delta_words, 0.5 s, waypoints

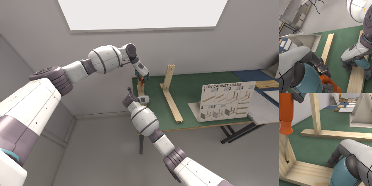R 30 717 598, -7 84 54, 99 1 12, 34, tips 21 20 153, 21 94 154, 9 56 79. L 20 514 656, 3 95 32, -86 -14 49, 9, tips 29 -44 151, 34 -80 155, 9 -68 151. Base. Head 2 46. Camera 1537, 0 72 70, 100 0 0

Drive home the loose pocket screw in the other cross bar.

R right 0 tipaway 0 close 15t502529494i504471494m500500500 L right 5 down 6 away 1 tipnear 2 cw 42 tipleft 15 close 9t493477491i497519494m500506498 B500500500
